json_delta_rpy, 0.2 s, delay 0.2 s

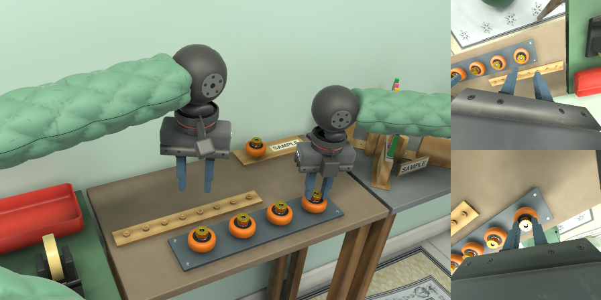R 629 73 52, -1 0 -100, 3 -100 0, 24. L 523 338 170, 0 0 -100, 12 99 0, 33. Camera -78 365 667, 81 -10 -57, -9 -99 6

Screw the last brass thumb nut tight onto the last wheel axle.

{"right": {"position": {"x": -0.4, "y": -0.7, "z": 5.4}, "grip": 0.36}}
